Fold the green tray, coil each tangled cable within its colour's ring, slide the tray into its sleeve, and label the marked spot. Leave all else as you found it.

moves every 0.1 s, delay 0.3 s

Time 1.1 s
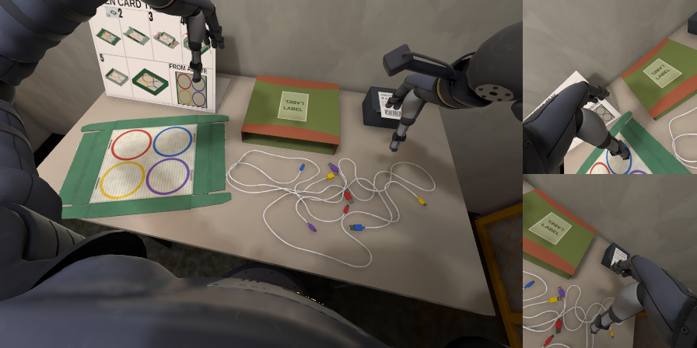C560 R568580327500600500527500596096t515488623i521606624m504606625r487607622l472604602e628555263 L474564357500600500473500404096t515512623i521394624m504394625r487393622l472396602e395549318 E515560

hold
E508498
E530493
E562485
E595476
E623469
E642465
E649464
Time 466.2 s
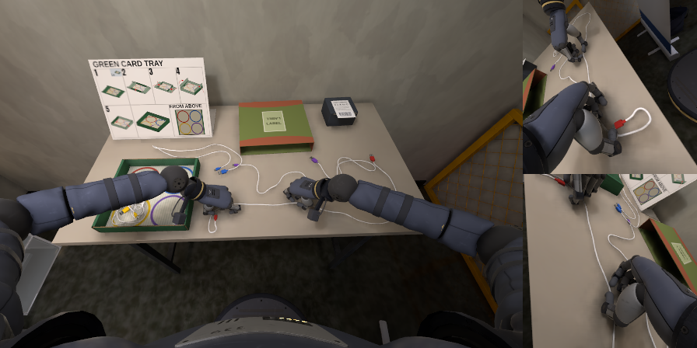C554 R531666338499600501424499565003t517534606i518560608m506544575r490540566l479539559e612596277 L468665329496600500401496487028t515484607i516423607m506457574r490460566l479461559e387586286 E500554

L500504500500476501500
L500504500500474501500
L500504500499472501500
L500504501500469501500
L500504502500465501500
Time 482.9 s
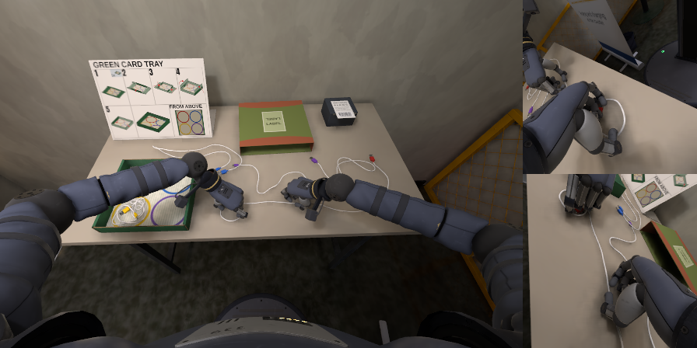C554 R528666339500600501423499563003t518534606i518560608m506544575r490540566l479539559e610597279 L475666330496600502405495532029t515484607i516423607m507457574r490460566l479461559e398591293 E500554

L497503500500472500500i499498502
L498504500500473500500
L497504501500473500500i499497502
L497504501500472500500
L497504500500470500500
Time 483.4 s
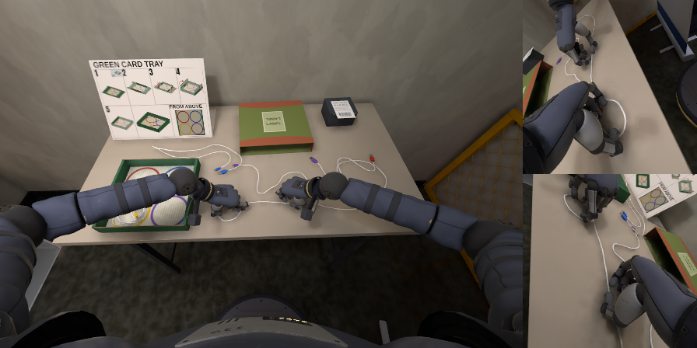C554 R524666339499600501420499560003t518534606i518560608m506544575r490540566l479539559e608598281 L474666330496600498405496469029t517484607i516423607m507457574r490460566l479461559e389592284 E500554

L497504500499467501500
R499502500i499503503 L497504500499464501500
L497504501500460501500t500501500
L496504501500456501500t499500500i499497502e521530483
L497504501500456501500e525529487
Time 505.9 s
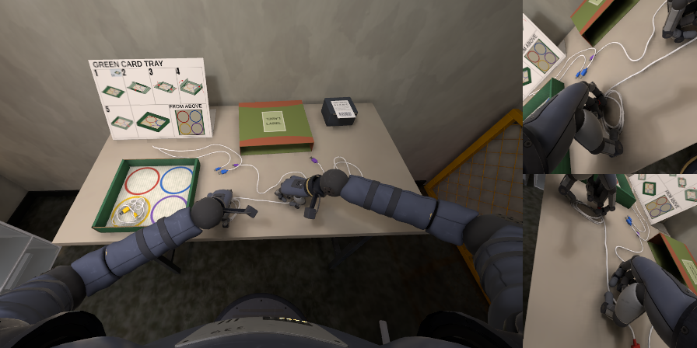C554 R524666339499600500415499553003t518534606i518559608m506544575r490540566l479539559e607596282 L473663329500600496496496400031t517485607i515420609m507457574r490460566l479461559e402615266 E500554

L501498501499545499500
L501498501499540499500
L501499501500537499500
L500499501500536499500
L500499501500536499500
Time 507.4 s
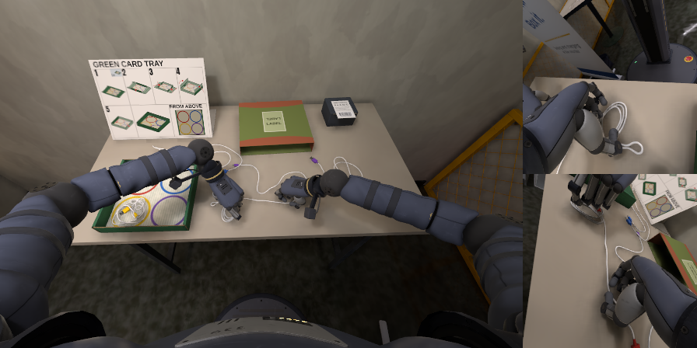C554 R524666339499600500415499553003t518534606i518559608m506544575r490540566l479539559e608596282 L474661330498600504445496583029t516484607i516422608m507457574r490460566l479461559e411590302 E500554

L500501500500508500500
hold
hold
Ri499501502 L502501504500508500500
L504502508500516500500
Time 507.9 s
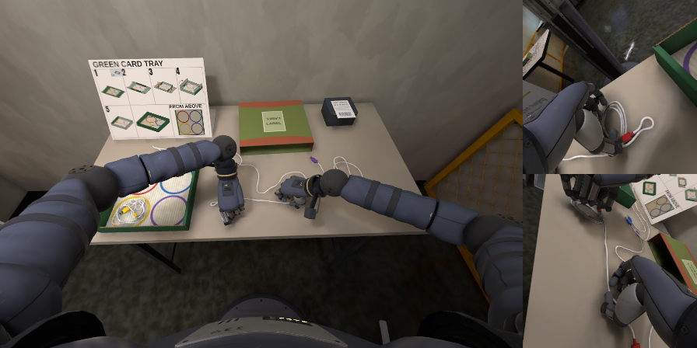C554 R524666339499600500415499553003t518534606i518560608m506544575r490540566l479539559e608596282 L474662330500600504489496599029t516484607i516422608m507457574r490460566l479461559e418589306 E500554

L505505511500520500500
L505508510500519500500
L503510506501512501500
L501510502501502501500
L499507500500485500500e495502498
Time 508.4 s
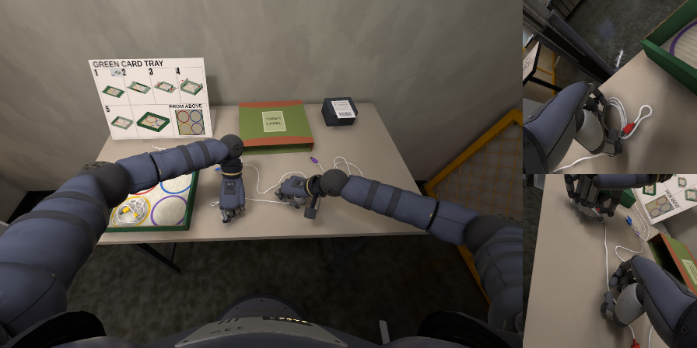C554 R524666339499600500415499553003t518534606i518560608m506544575r490540566l479539559e608596282 L475663333501600504512496599029t516484607i516422608m507457574r490460566l479461559e427588309 E500554

Ri499502501 L499505499500469499500
L498505499500456500500t502500500
R500503500 L497504498499448500500i500499501
R496503500500499499500 L497504498499446500500e459509478
R492503500 L496504498500447500500t504501500i500498501e458507475
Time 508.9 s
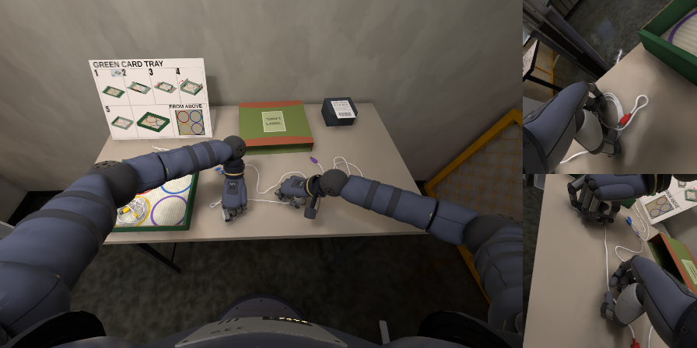C554 R524666339499600501415499553003t518534606i518560608m506544575r490540566l479539559e607596283 L476666334500600505498495600028t514484607i516423607m507457574r490460566l479461559e425589309 E500554

R487502499499498499500 L496504498500449500500i499498501e460506473
R485502499499498499500t499500500 L496504498499451499500t504501500e464504473
R484502500500498500500 L497504499500455499500
R485502501500498500500 L497504498500459500500i499498502
R487502500500498500500i499502502 L497504497499463499500t503501500
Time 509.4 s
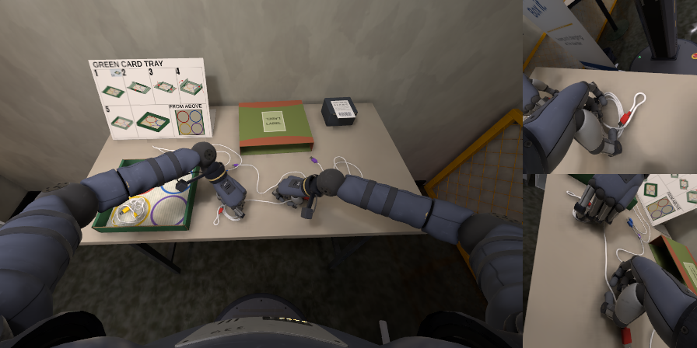C554 R520666339500600500414500551003t518534606i518560608m506544575r490540566l479539559e605597285 L475665333496600503415495552029t515484607i517423607m507457574r490460566l479461559e402593295 E500554

R489502500499498499500 L498504498499466499500
R493502500 L498504498500469500500
L498504498500471500500i499498502
R500503500500500500500 L497504499500472500500
L498504498499473500500t501501500
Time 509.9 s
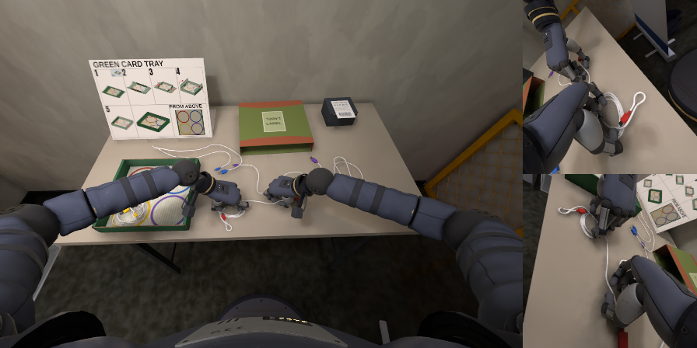C554 R514666339500600500413500549003t517534606i518560608m506544575r490540566l479539559e600599287 L474665332496600499401496487029t517484607i516423607m507457574r490460566l479461559e392593285 E500554

L497505498499472500500i499497502
L497505498500470500500
L496505498500467501500t500501500
Ri499503502 L497505498499465501500
L497505498499460501500
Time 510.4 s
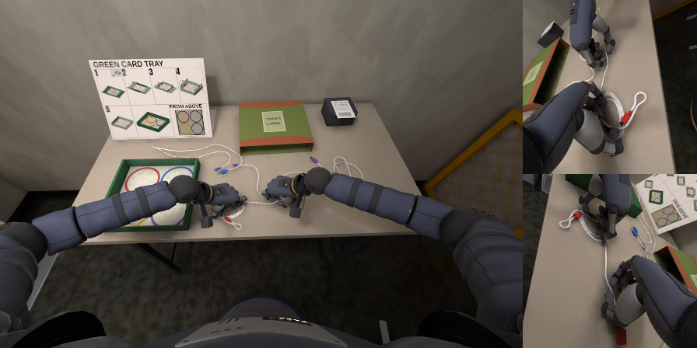C554 R513666339499600500413499549003t517534606i518560608m506544575r490540566l479539559e600599287 L474665332497600498416496446029t517484607i516422608m507457574r490460566l479461559e389597279 E500554

L496505497499457500500i499498501
L496505497499457500500e526528483
L497503497499462501500e527524489
L499496498
L501489499500499501500t501500500
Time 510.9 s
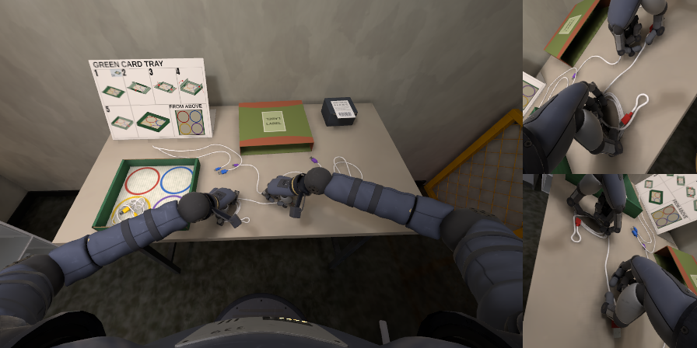C554 R513666339499600500413499549003t517534606i518560608m506544575r490540566l479539559e600599287 L473665330500600496473496404030t516484607i516422607m507457574r490460566l479461559e398613267 E500554

L500486501500524500500i500501500
L498490501500544500500t499499500i500502499
L494494502500550500500
L490498501499548500500t499500500
L483499502499542499500
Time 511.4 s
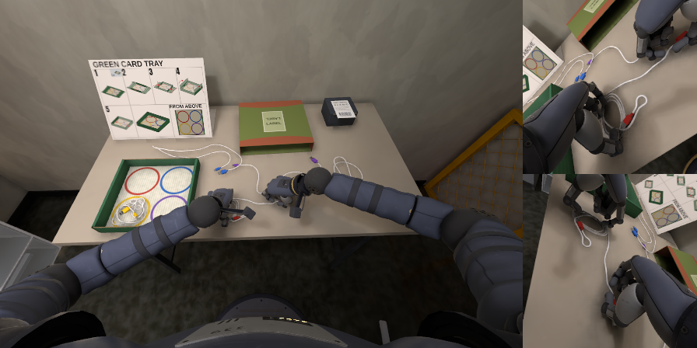C554 R513666339499600500413499549003t517534606i518560608m506544575r490540566l479539559e600599287 L473661329499600496475496403030t517484607i516421608m507457574r490460566l479461559e395609268 E500554

L476499503500535498500
L472499503500530499500
Ri499504502 L471500503500528499500
L472500503500528499500
L475499503500530499500
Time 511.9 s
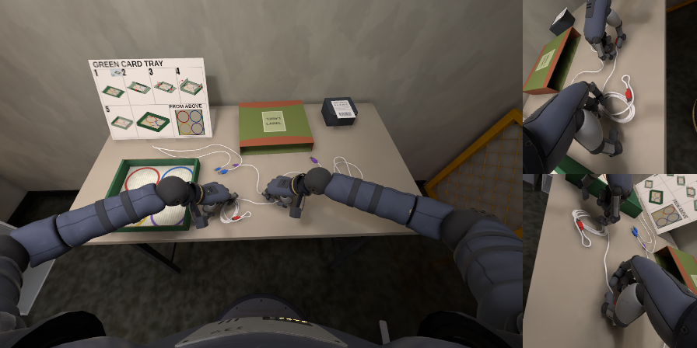C554 R513666339499600500413499549003t517534606i518559608m506544575r490540566l479539559e600599287 L466661330496600498417495444030t516484607i516422608m507457574r490460566l479461559e384594274 E500554

L483495502500537500500
L492489501500543500500
L499479501500544500500
L501472500499539500500e514491525
L501480500499524500500e508491517
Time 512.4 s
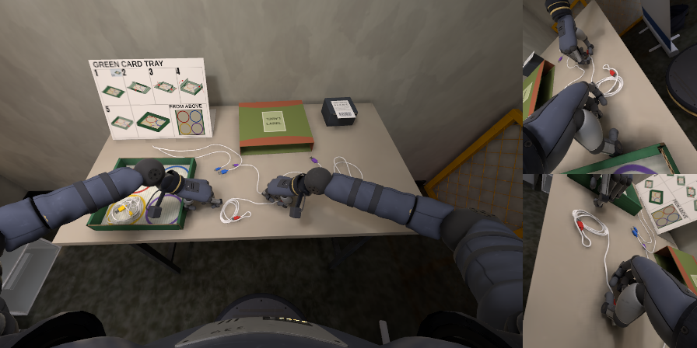C554 R514666339499600500413499549003t517534606i518560608m506544575r490540566l479539559e601599287 L453660331496600500400496497029t516484607i516422608m507457574r490460566l479461559e381586278 E500554

hold
Ri499503503 L500500499500502501500
hold
L500500501500500500500
hold
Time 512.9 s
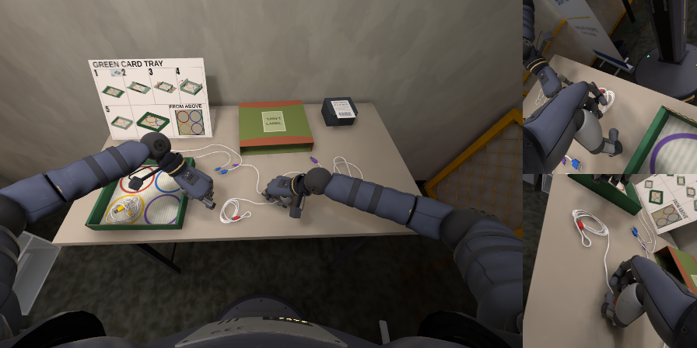C554 R513666339499600500413499549003t517534606i518560608m506544575r490540566l479539559e600599287 L453651331497600502412496548029t516484607i516422608m507457574r490460566l479461559e386583287 E500554

L503501500500501500500t500497500i500504500
L515501497499507499500t501488499i501511500
L530502495498514498500i502512500
L543504494498521498500t501490500i501510500
L550507493499525498500t501495500
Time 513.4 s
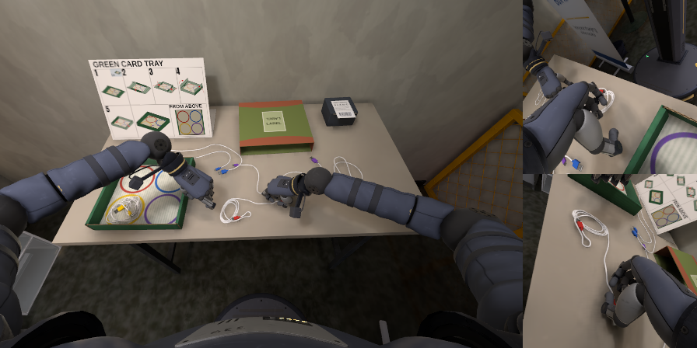C554 R513666339499600500413499549003t517534606i518560608m506544575r490540566l479539559e601599287 L453651331497600502413496549028t516484607i516423608m507457574r490460566l479461559e387583287 E500554

L551512492499526499500
L547518492500525500500t500507499i501503499
Ri499504502 L538521493500521500500t500503499i501504498m500500497r500500497l500500498e545509518
L527520495500516500500t500501500i500501500m499500500r499500500l500500501e535506512
L514513497500509500500t500497500i500501500r499500500l500500499
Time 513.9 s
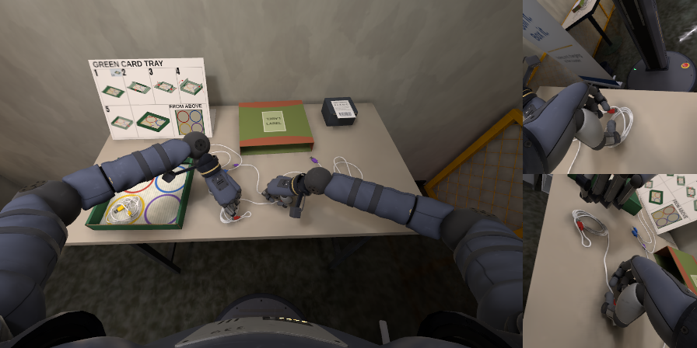C554 R513666339499600500413499549003t517534606i518560608m506544575r490540566l479539559e600599287 L477655327500600500441500581008t517470607i518436608m507457574r490460566l479461559e410591301 E500554

Lt500496499i500502499m500500498r500499498l500500498
Lt500499500i500499500m500499501r500500501l500500501
Lt500498501i499498501l500500501
L500501501t500499501m500500502r500500502
L501506501m500500501
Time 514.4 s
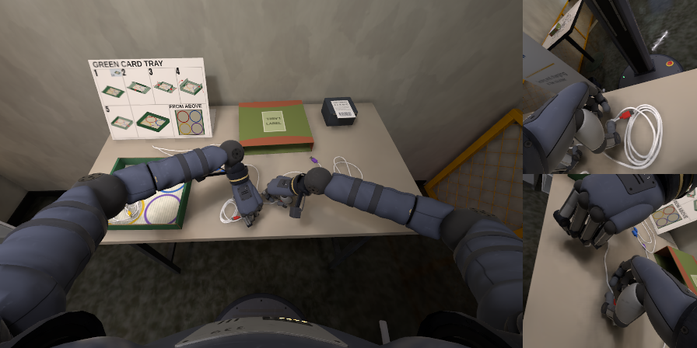C554 R513666339499600500413499549003t517534606i518560608m506544575r490540566l479539559e600599287 L487662325500600500458500591007t517470606i518440606m506457572r490459564l479461558e420593304 E500554

Ri499503503 L500511500
L500513500
L500511500
L500506501
L499504501i500499501
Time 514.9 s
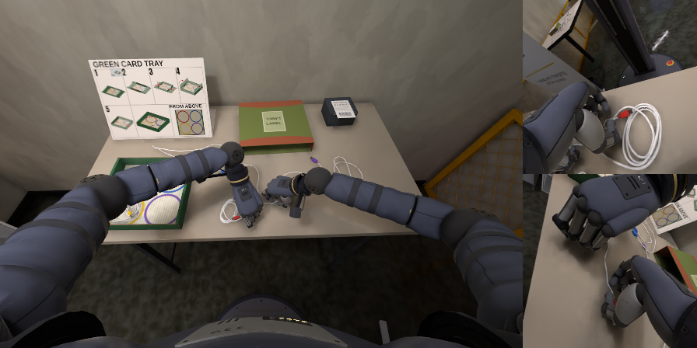C554 R513666339499600500413499549003t517534606i518560608m506544575r490540566l479539559e600599287 L487664325500600500458500591007t517469607i518437608m506456574r490460566l478461559e421594304 E500554

hold
Ri499503502
hold
Lt500495500i500504501
hold
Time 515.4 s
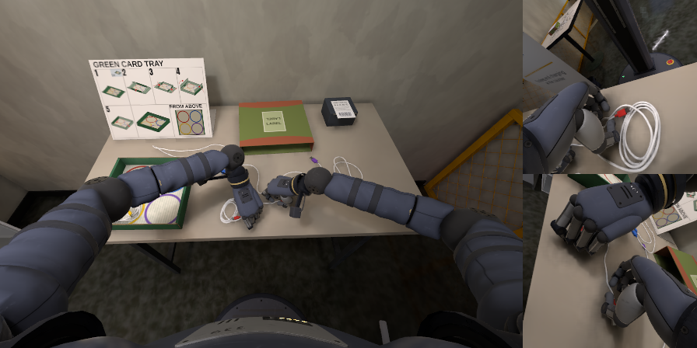C554 R513666339499600500413499549003t517534606i518560608m506544575r490540566l479539559e600599287 L488666325500600500458500591007t518469606i518437607m506456574r490460566l478461559e422595304 E500554

Li500504501
Li500504501
Li500504501
Lt500499501i500504501
Lt500498501i500504501
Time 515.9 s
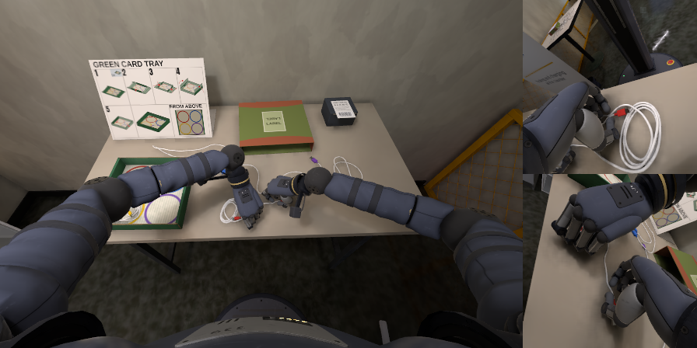C554 R513666339499600500413499549003t517534606i518560608m506544575r490540566l479539559e600599287 L488666325500600500458500591001t518465606i518440607m506456574r490460566l478461559e422595304 E500554

Lt500497500i500504501
Li501504501
Ri499503501 Lt500498500i501504500
Lt500496500i501505500
Ri499502501
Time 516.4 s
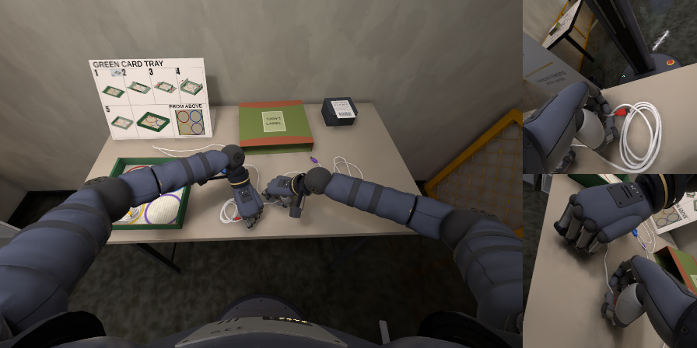C554 R513666339499600500413499549003t517534606i518560608m506544575r490540566l479539559e600599287 L488666325500600500458500591000t518463607i519444608m506456574r490460566l478461559e422595304 E500554

Lt500500499i500501500
Lt500497498i500503498m500500499r500500499
Lt500496497i500505497m500500497r500500497l501500497
hold
Li501505499m500500497r500500497
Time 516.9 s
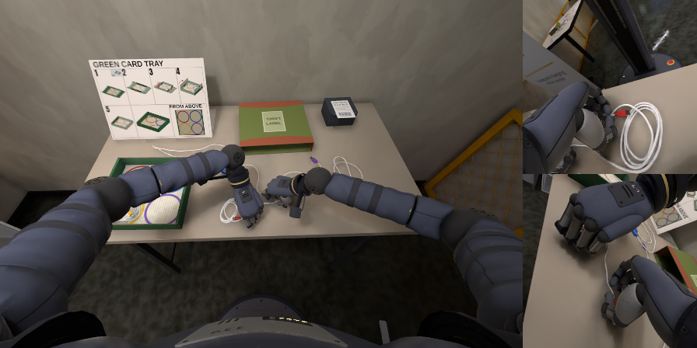C554 R513666339499600500413499549003t517534606i518561608m506544575r490540566l479539559e600599287 L488666325500600500458500591000t518461607i519445608m506456574r490460566l478461559e422595304 E500554

Ri499501502 Lm500500497r500500497l501500498
Lm500500497l500500498
Lm500500497r500500497l500500498
Lm500500497l500499498
Lm500500497r500499498
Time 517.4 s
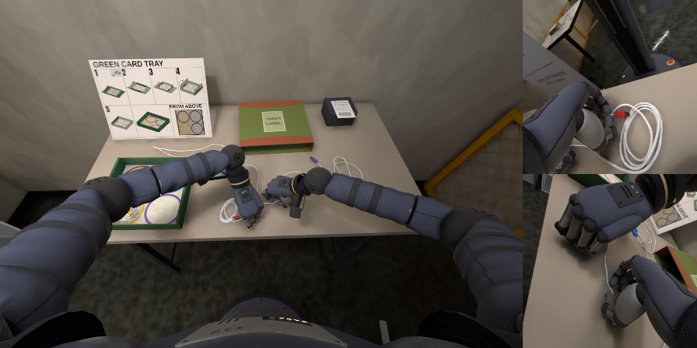C554 R513666339499600500413499549003t517534606i518560608m506544575r490540566l479539559e600599287 L488666325500600500458500591000t517461606i519446607m506456570r490460561l479461556e422595304 E500554

Ll500499499
L496501502500491500500m500499498r500499499l500499499
L494497504500477500500r499499499
L493494504500464500500
L492492505501455500500r500499499e458500478
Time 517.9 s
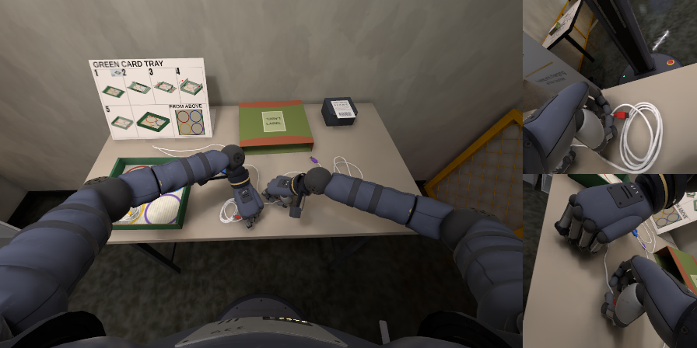C554 R513666339499600500413499549003t517534606i518560608m506544575r490540566l479539559e600599287 L488666325500600500458500591000t517461606i519446607m506456566r490459559l479460553e422595304 E500554

L491494505500453500500e458498476
L491496505500455499500
L491498505500459499500
L491499505500462500500
L492499505500465500500
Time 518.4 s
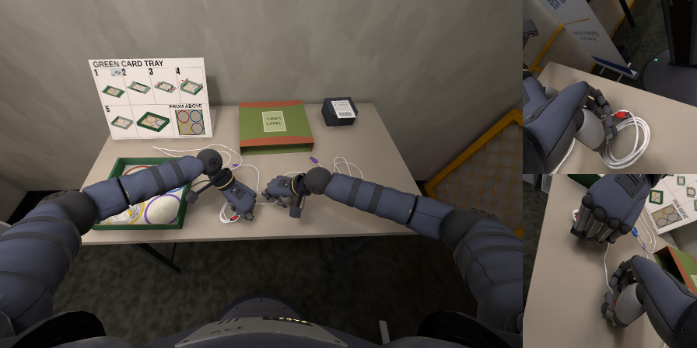C554 R513666339499600500413499549003t517534606i518559608m506544574r490540566l479539559e601599287 L484663327500600500411500547000t517461606i519447608m506455564r490458558l478459552e405595295 E500554

Ri499503502 L493500505500469500500
L493500504500471500500
L494500504500472500500t501496498
L493501504500471500500
L494503504500471500500
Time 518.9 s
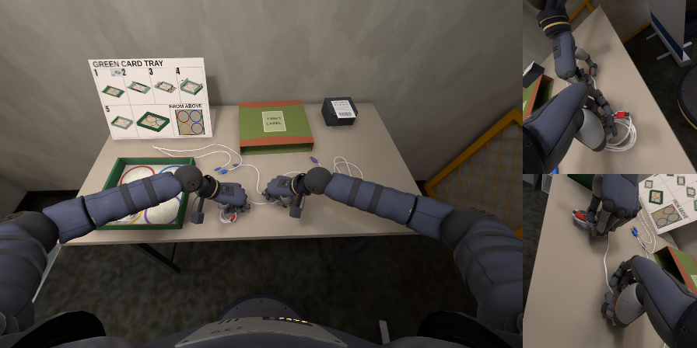C554 R513666339499600500413499549003t517534606i518560608m506544574r490540566l479539559e601599287 L480662330500600500403500476000t517461606i519447608m506455564r490458557l478459552e391596282 E500554

L494504504500471500500
L494505504500473500500
L496504503500481500500
L498502502500491500500
hold
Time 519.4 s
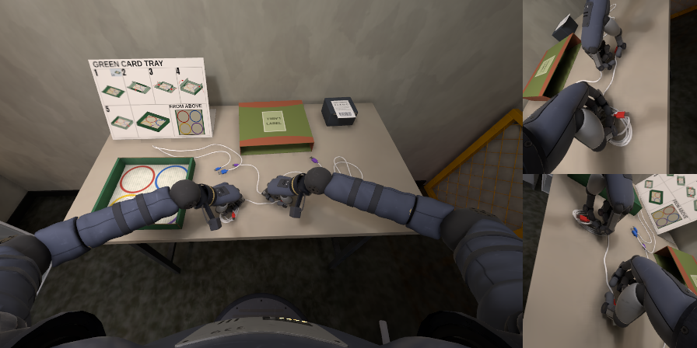C554 R513666339499600500413499549003t517534606i518560608m506544574r490540566l479539559e601599287 L476663332500600500428500430000t517461606i519447608m506455564r490458557l478459552e391603273 E500554

hold
hold
hold
Li500503498
Lt501499499i500500499m500501503r500501502l501500502
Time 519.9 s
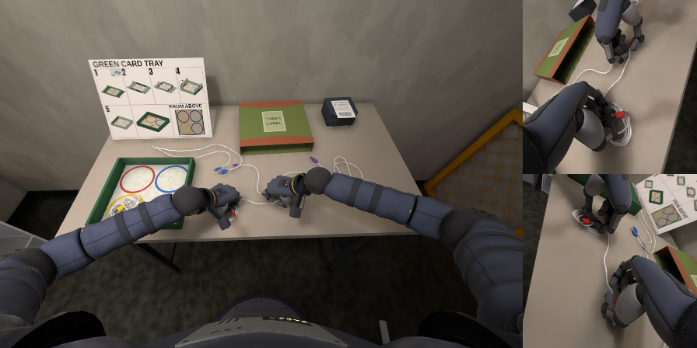C554 R513666339499600500413499549003t517534606i518560608m506544574r490540566l479539559e601599287 L475664332500600500438500422000t517461606i519447608m506455564r490458557l478459552e392605271 E500554

Lt500504500i499494500m500503505l501501504
Lt500507500i499491500m500501505r500500505l501503504
Ri499503502 Lt500507500i499492500r500501504l500501505
Lm500500502r500500502
Lm500500502r500500502l500500502
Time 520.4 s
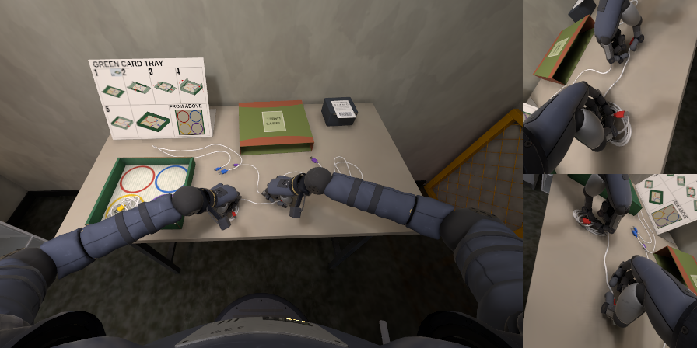C554 R513666339499600500413499549003t517534606i518560608m506544574r490540566l479539559e600599287 L475664332500600500437500422000t517462606i519445607m506457567r490459559l479459554e392605271 E500554

Lm500500502r500500502l500500501
Lm500500502
Lm500500502r500500502
Lm500500502r500501501
R501501500t501498500i499505502 L500498500m500499502
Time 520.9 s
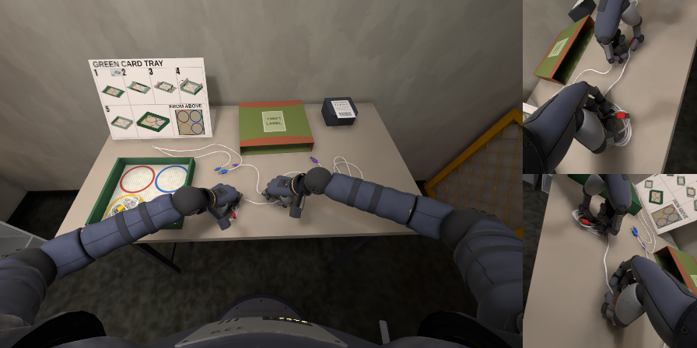C554 R513666339499600500413499549003t517534606i518560608m506544574r490540566l479539559e600599287 L475664332500600500437500422006t517469606i518437608m506457571r490459564l479461559e392605271 E500554

R501493500500502499500i499506502 L501489500500499500500t500497499i500503499m500499500r500500499l500500499
R505483501500503500500t500498500 L505480501500494500500t500500501i500501500m500499501r500500501l501500500
R519474501i500501499 L521482503500481500500t500498500i500502500m500500499r499500500l500500499
R536472500500500500500i501497498 L538489506500470500500t500501501i500500501m500500501r500500501l500500501
R549477500500499500500 L549496508500467501500e565536510
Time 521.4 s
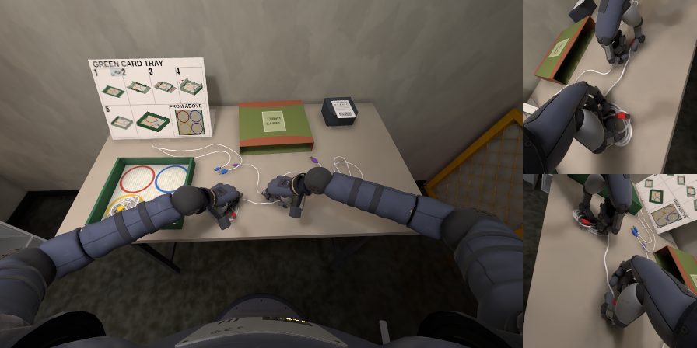C554 R514664339500600500414500550007t518533606i517564610m506544575r490540566l479539559e602598286 L476661332500600500439500421005t517467605i518438607m506456573r490460565l479461559e392605271 E500554

R555483502500498500500 L551501509500470501500e570528512
R555484502499497500500i500499500 L550506508500475501500
R554482503499497500500 L546509507500480500500
R553480504500496500500 L538509505500487500500
R552480506500495500500 L528508503501492500500
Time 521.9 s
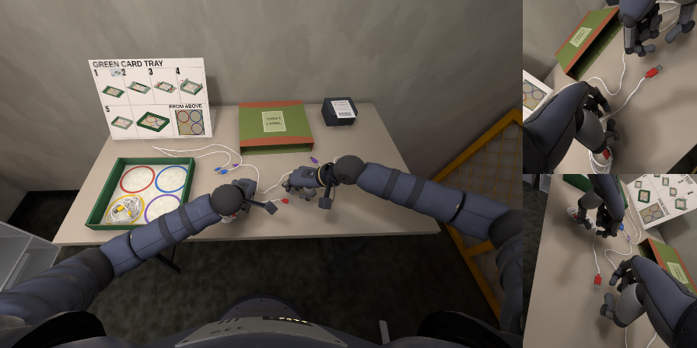C554 R535652339500600501413499549007t517532606i518562608m506544575r490540566l479539559e618585278 L496658336500600500484500401005t517468606i518438608m506457574r490460566l479461560e423620276 E500554

R545482506500495500500 L515505502
R535485506500495499500
R519491504 L499500501500500500500
R506497501499499500500
R500500500e500497502
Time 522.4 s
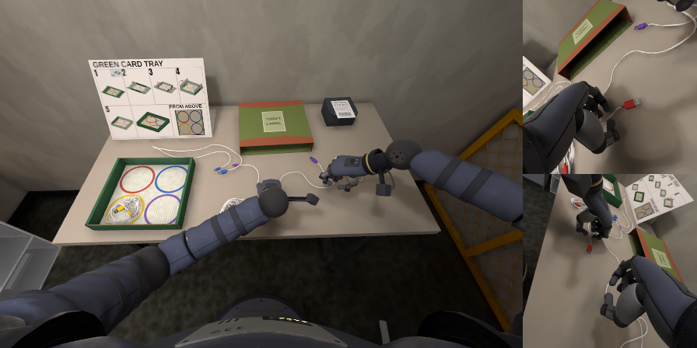C554 R560643341499600501410499543006t517532606i518562608m506544575r490540566l479539559e627576270 L511661338500600500502500400006t517468607i518438608m506457574r490460566l479461560e439623276 E500554

hold
hold
L503505505500496500500
L506510509500493500500
L506512508500494500500
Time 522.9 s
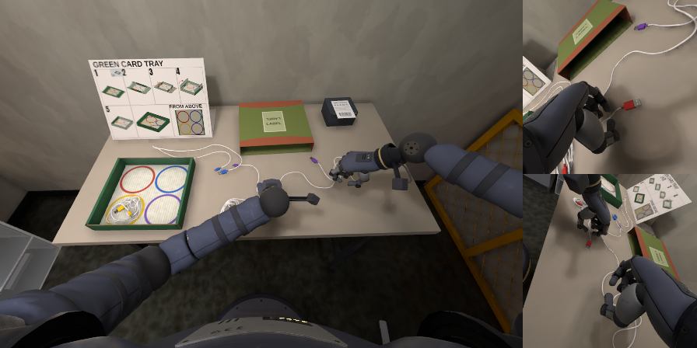C554 R565640342500600500409500541006t517532606i518562608m506544575r490540566l479539559e628574269 L512662338500600500502500400006t517468607i518438608m506457574r490460566l479461560e440623277 E500554

L502512503500496500500
L500508500
hold
hold
Li499499501
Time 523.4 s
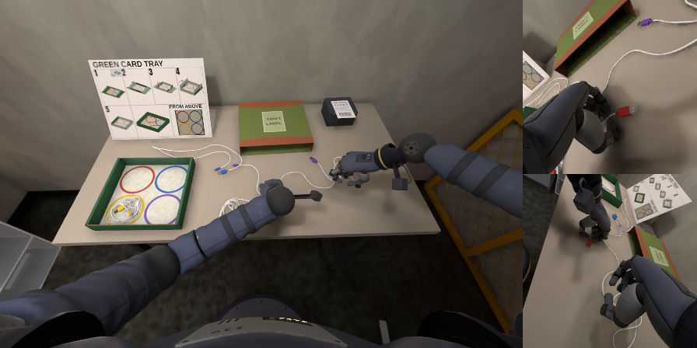C554 R565641342500600500409500541006t517532606i518562608m506544575r490540566l479539559e628574269 L513666341500600500510500401005t517468606i518439607m506457574r490460566l479461560e444623277 E500554

Lt500496500i500503501
Lt500495500i500504501
hold
Li500504500
Li500504500
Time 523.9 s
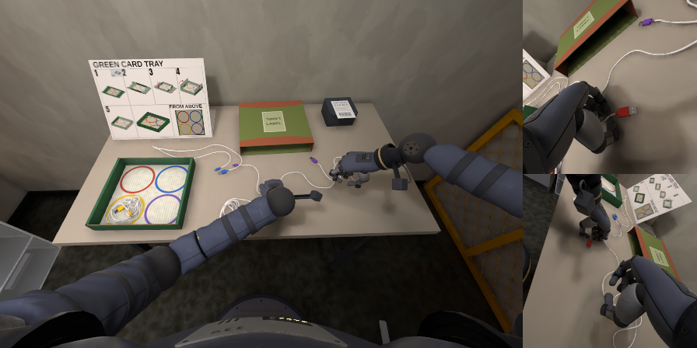C554 R565641342500600500409500541006t517532606i518562608m506544575r490540566l479539559e628574270 L514666341501600501511501401002t517465606i518441607m506456574r490460566l479461560e445623277 E500554

Lt500499500i500504501
Lt500504500i500504501
Li500504501
Lt501500500i500499500
Lt501496499i500501499m500500498r500500498l500500498
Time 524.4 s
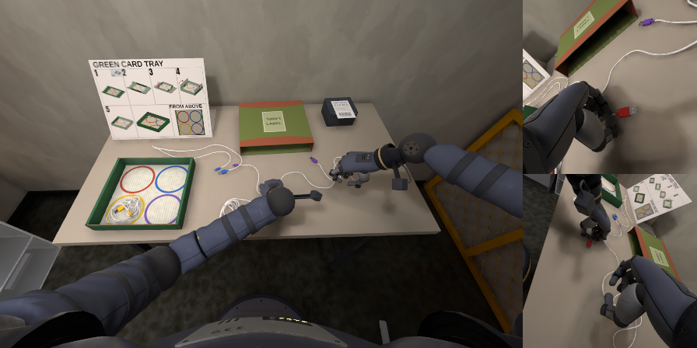C554 R565641342500600500409500541006t517532606i518562608m506544575r490540566l479539559e628574270 L514666341501600501511501401000t517463606i519445607m506456574r490460566l479461560e445623277 E500554

Lt500495498m500500497r500500497l501500497
Lt500497499m500500497
Lt500498499m500500497r500500497l501499497
Li500501500m500500497r500500497
Lm500500497l500500498
